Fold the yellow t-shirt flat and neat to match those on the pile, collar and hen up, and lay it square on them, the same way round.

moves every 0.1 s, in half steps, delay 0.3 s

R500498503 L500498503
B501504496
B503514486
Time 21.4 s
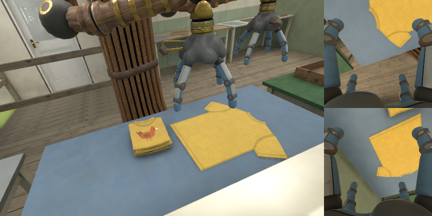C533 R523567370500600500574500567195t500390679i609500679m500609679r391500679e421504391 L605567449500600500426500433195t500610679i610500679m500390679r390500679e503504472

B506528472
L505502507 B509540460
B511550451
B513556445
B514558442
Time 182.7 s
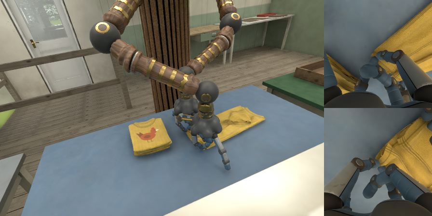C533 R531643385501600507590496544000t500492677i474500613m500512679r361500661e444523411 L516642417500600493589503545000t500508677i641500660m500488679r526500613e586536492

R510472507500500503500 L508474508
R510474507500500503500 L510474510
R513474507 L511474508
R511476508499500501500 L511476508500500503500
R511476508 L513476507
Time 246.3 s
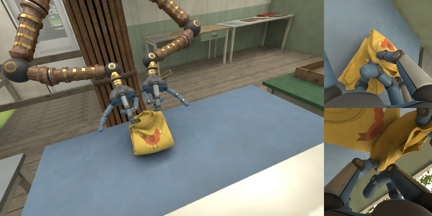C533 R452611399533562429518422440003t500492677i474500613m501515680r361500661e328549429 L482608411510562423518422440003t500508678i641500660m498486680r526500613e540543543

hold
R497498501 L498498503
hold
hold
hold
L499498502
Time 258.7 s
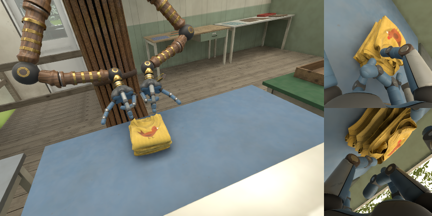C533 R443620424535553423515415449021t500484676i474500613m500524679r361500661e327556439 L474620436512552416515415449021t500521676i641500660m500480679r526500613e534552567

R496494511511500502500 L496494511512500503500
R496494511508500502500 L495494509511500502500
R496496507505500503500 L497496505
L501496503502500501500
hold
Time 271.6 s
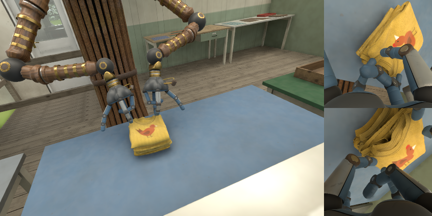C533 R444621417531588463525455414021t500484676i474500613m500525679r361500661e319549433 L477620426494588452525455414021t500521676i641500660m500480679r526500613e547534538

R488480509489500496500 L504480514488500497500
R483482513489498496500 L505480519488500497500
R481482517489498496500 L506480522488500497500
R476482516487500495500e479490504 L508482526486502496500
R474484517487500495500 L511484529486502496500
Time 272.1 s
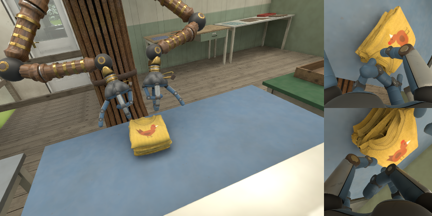C533 R443615417533584457524448418021t500484676i474500613m500525679r361500661e317548434 L478614428496584446524448418021t500521676i641500660m500480679r526500613e548535543

R469486517489500496500 L514484531488500497500
R471486518489500496500 L512486530489500498500
R481490512492500498500 L507492520494500499500
hold
hold
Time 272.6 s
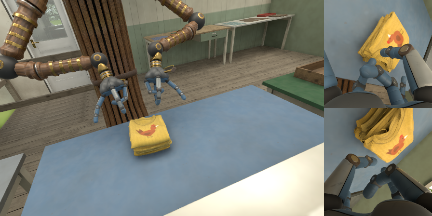C533 R436610422537577448522438424021t500484676i474500613m500525679r361500661e309545436 L481609435498577436522438425021t500521676i641500660m500480679r526500613e550535557

L500500500500500500500
R499500502
hold
hold
R498500503
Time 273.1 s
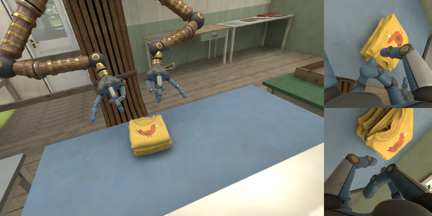C533 R434609423538575446521436427021t500484676i474500613m500525679r361500661e307545436 L482608437498575434522436426021t500521676i641500660m500480679r526500613e550535561

L499500502
hold
hold
hold
R493486496503500502500t500491502i541500557m500502500r493500496 L505486503503500499500t500505502i505500497m500493500r459500557
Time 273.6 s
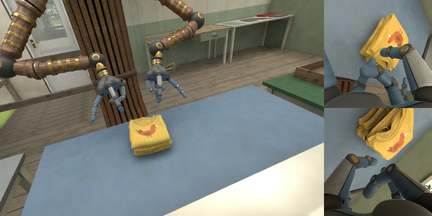C533 R434609423538575446521436427021t500484676i474500613m500525679r361500661e307545437 L482608437498575434522436426021t500521676i641500660m500480679r526500613e550535561

R487474490506502506500t500485502i619500571m500508500 L511474504507498500500t500510502m500487500r381500571e513482489
R486470489506502506500t500481501i662500537m500513500 L514470504509498501500t500515501m500483500r338500538
R486472489507502504500t500482500m500517500r499500500 L514470504509498501500t500517500i501500500m500481500
R484472488507502504500t500482500m500518500 L516472505508498498500t500518501m500481501r432500475
R488472493507502504500t500481501i536500479m500519500 L508472507509500501500t500519501m500481500r465500480
R491474492507502504500t500481501i533501479m500519500 L503474506509500501500t500519501m500481500r468499479
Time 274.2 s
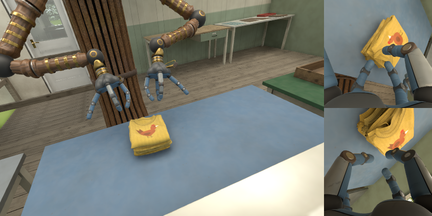C533 R431604421535578448523440424046t500467678i599500684m500533678r354500657e305542434 L484603438499578438523440424046t500533678i646500657m500467678r400500684e553530559

R489474491509502505500t500481500i531502478m500519500 L506476506509500501500t500519500m500481500r467498476
R489476491509502505500t500482500i530502478m500519500 L509478505510498499500t500518500m500481500r472498478
R489476491507502504500t500482500i527501478m500519500 L511480504509498496500t500517500m500481500r479498481
R486478492507502504500t500483500i522500480m500519500 L516482505509498496500t500517500m500481500r487500487
R481482489507502504500t500483500i516499483m500519500e492480486 L519482507508496498500t500518500m500481500r487501486e510480487
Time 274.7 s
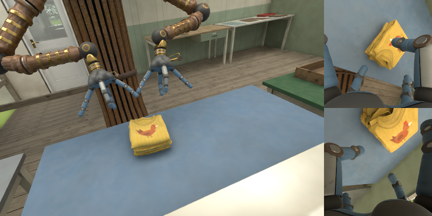C533 R426598417530583454524446419104t500437679i631500669m500561679r354500657e302537432 L490596440499583444524446419105t500563679i646500658m500438679r362501665e559521556

R478482487505502503500t500483500i511499487m500518500 L521482508508496498500t500518500m500482500e509482493
R476484486504500505500t500481500i499499501m500518500 L521484508508498498500t500519500m500482500r501501501
R477484484506500506500t500482500i495499506m500518500 L523484509507500500500t500515500m500482499r508501508
R476484486507502504500t500486501i490500511m500517500 L524484510507498500500t500515500m500483500r509500510
R474484485505502503500t500492500i493500507 L526484511507498500500r505500505
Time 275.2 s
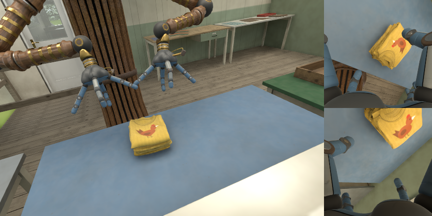C533 R421593413526587458524452416161t500410679i656500648m500590679r354500657e299532430 L495592441501587451525452416162t500591679i646500658m500410679r343499646e562515554

R472486484504502505500t500494500 L526486511507500500500t500506500m500495500
R472486484506500506500t500497499i498500502 L529486510507500500500
R471488485507500504500 L528488512507498500500
R470488484507502504500t500501500 L530488513507498500500r498500498
R470490484506502506500 L530488513507498500500t500499500
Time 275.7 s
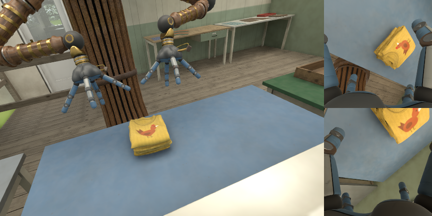C533 R415590409522590462525457413195t500391679i647500657m500610679r354500657e295528429 L501588443502590456525457413195t500610679i646500658m500390679r355500658e564508554

R470490484504502505500 L531490511508498498500e508480502
R471492485504502505500 L528492512507500500500
R482494492 L518496508504500500500
R493496496502500501500
L501498503
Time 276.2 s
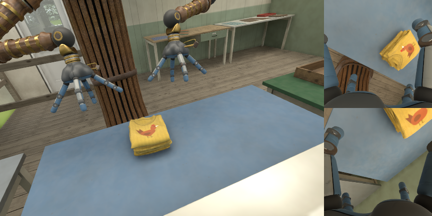C533 R407587405518593468526464411195t500390679i646500658m500610679r354500657e290522429 L510585446503593463526463411195t500610679i646500658m500390679r356500659e567501556

R501500503
hold
hold
hold
hold
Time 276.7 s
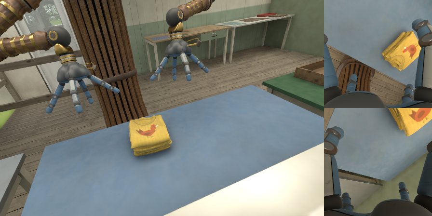C533 R404586403516594469526466410195t500391679i646500658m500610679r354500657e289520429 L512585447503594465527465410195t500609679i646500658m500390679r356500659e568499557

hold
hold
hold
hold
hold
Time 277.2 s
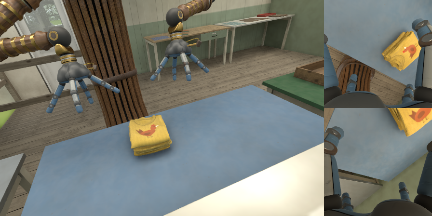C533 R404586403516594469526466410195t500391679i646500658m500610679r354500657e289520429 L512585447503594465527465410195t500609679i646500658m500390679r356500659e568499557

hold
hold
hold
hold
hold
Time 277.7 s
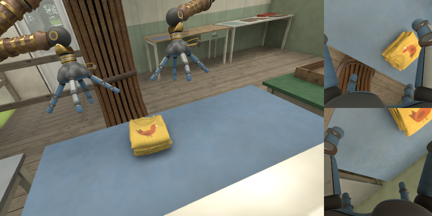C533 R404586403516594469526466410195t500391679i646500658m500610679r354500657e289520429 L512585447503594465527465410195t500609679i646500658m500390679r356500659e568499557

done
